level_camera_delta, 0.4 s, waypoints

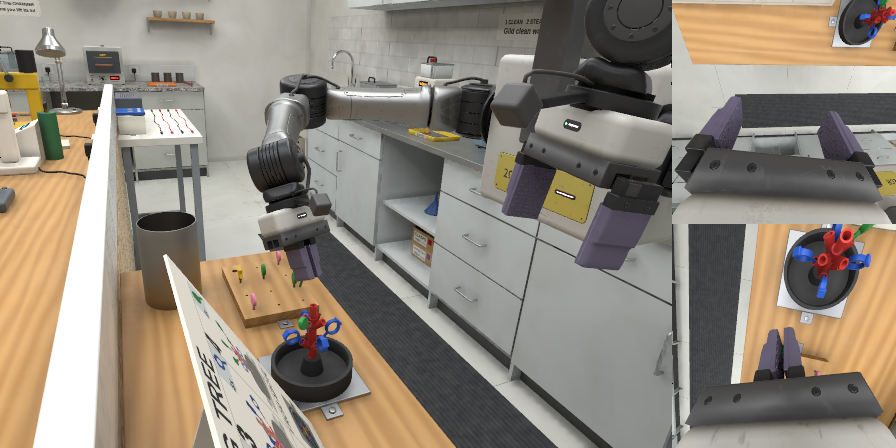R -32 342 656, 31 89 -33, -72 0 -70, 5. L 203 147 384, -17 99 0, -24 -4 97, 94. Camera 1306, 1 37 93, 100 -4 0

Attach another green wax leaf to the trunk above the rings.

R551478408521467526501 L500500500500501500500
